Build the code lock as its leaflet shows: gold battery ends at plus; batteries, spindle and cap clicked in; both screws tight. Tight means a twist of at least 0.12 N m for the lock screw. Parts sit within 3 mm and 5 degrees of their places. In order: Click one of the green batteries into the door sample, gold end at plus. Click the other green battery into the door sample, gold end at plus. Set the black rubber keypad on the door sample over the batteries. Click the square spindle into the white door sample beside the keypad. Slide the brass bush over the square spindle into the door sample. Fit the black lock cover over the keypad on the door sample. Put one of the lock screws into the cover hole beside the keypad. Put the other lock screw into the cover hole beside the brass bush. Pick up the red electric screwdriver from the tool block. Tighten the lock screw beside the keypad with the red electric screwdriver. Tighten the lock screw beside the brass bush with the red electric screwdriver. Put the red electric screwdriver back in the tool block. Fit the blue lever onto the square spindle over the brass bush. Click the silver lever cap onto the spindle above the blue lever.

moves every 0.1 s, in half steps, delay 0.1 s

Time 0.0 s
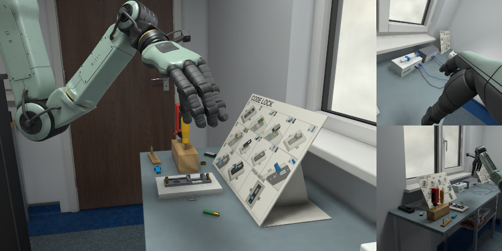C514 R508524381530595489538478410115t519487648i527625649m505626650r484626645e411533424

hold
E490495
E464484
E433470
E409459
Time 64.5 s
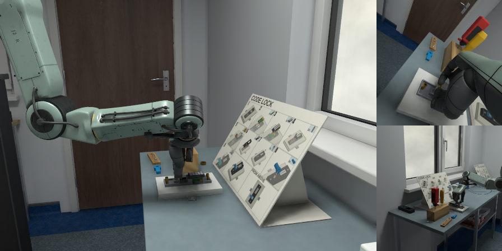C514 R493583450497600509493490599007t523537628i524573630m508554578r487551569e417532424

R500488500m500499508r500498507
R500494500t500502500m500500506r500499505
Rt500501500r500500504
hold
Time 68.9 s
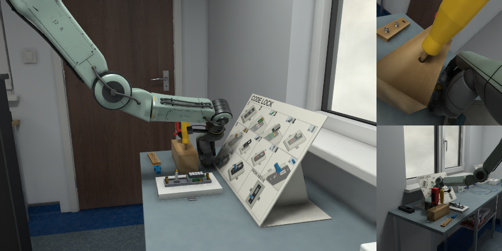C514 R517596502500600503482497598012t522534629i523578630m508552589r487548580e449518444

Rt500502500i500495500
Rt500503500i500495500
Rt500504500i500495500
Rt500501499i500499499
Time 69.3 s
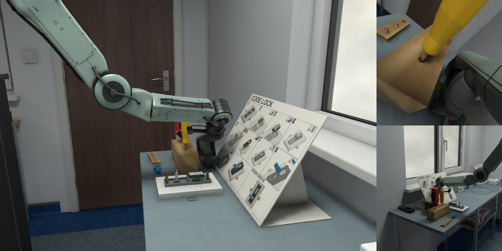C514 R517596502500600503482497598008t522536629i524573630m508552589r487548580e449518444

Rt500503498i500497498m500500497r500500497
Rt500506497i501495497m500500496r500500496
hold
Rt500506498i501493497m500500496r500500497
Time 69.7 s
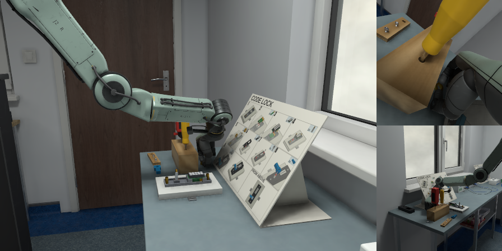C514 R517597503500600503482497598006t522537628i524572630m508552587r487549577e449518444

Rm500500496r500500497
Rt501506498m500500496r500500497
Rm500500496r500501497
R500500500m500500496r500501497
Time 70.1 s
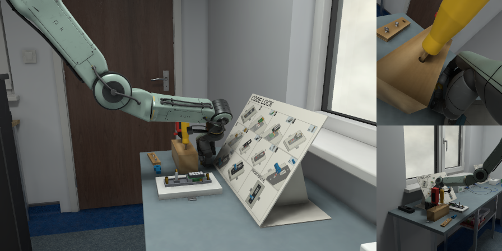C514 R517597502500600503482497598006t522537628i524572630m508552582r487549573e449518444

R500492500
R502480498m500501497r500501497
R505462485502504500500
R507448469502508500500
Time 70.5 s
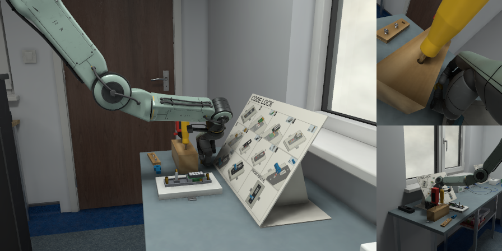C514 R517595502500600503482497598006t523537628i524572630m508553578r487550570e449518444

R509440443504512498500t500506498m500501499r500501498
R507438421506518497500
R495444406506524497500
R478454398504528500500
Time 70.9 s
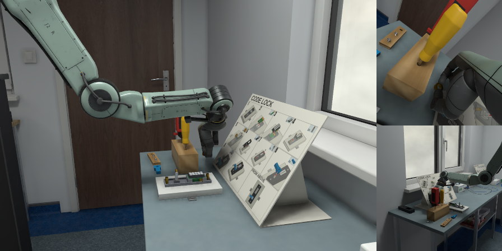C514 R518582491502600506491494599007t523537628i524572630m508554576r487551567e442523437

R458468397500528502500
R444480401498528502500
R437492409498528502500
R434500418496526504500
